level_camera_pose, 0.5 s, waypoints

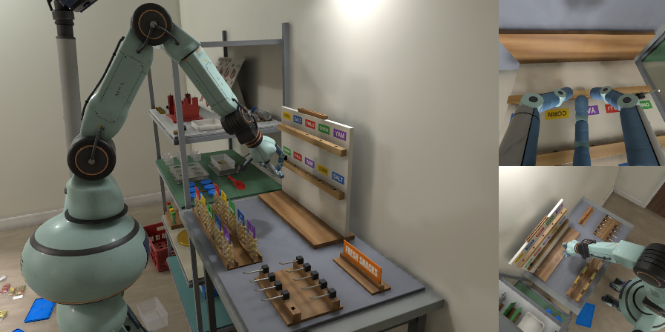R 88 415 1204, 54 77 35, -1 -41 91, 22, tips 0 -25 147, 20 12 147, 8 -5 130. Base. Camera 636, -1 31 95, 100 4 0
R522604551554577535499459591022t500500500i500500500m500500500 B500500500

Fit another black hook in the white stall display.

R520616505569566531498458591022t500499500
